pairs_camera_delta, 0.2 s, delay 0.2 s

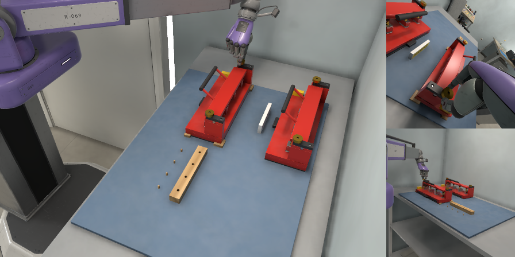R 168 -240 1247, 0 72 70, -44 63 -64, 4, tips 15 30 122, 16 66 123, 7 32 70, -8 29 64, -17 31 56. Base. Camera 820, 0 -72 -69

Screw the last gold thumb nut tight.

position x=+0 y=+0 z=+1 rotation rx=+0.5 ry=-20.6 rz=-20.3 grip=+1 thumb thumb_x=+0 thumb_y=-1 thumb_z=+0 index index_x=-1 index_y=+1 index_z=+0 middle middle_x=+0 middle_y=+0 middle_z=+1 ring ring_x=+0 ring_y=+0 ring_z=+0 little little_x=+0 little_y=+0 little_z=+1 | base forward=+0 left=+0 turn_left=+0.0
